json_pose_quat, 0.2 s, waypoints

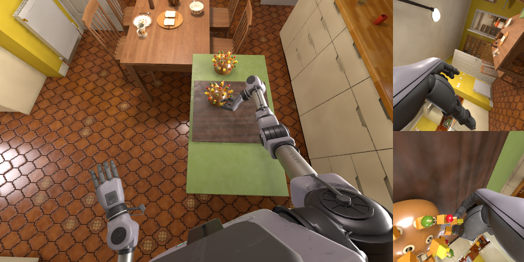R 560 -329 86, 63 68 -38, -73 35 -58, 1, tips 14 36 123, 22 60 125, 5 45 63, -12 43 56, -28 41 50. L 330 315 260, 68 42 -61, -73 29 -62, 96, tips 15 12 123, 26 -105 124, 5 -106 125, -16 -106 122, -40 -102 103. Base. Camera 208 -18 840, 29 -11 -95, -35 -94 0
{"right": {"position": [0.560, -0.329, 0.086], "rotation": [0.557, -0.568, 0.604, 0.041], "gripper": 0.001, "thumb": [0.014, 0.036, 0.123], "index": [0.022, 0.060, 0.125], "middle": [0.005, 0.045, 0.063], "ring": [-0.012, 0.043, 0.056], "little": [-0.028, 0.041, 0.050]}, "left": {"position": [0.330, 0.315, 0.260], "rotation": [0.438, -0.593, 0.672, -0.076], "gripper": 0.096, "thumb": [0.015, 0.012, 0.123], "index": [0.026, -0.105, 0.124], "middle": [0.005, -0.106, 0.125], "ring": [-0.016, -0.106, 0.122], "little": [-0.040, -0.102, 0.103]}, "base": [0.000, 0.000, 0.000]}

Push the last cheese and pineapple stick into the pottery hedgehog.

{"right": {"position": [0.562, -0.330, 0.086], "rotation": [0.557, -0.568, 0.605, 0.040], "gripper": 0.000, "thumb": [0.019, 0.057, 0.116], "index": [0.020, 0.037, 0.115]}, "left": {"position": [0.331, 0.315, 0.261]}}
